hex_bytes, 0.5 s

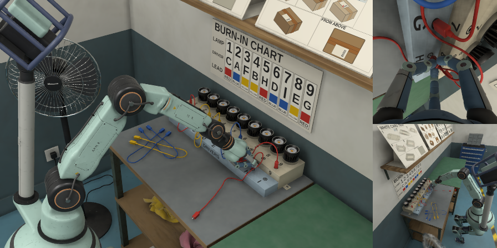R 248 1090 1292, 63 76 15, 74 -65 15, 4, tips 0 -4 143, 12 5 145, -12 5 145. Base. Camera 1161, 0 57 82, 100 0 0

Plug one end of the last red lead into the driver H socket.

8047C685781286379AF5F8007F480E7F38067F4800800800800800800
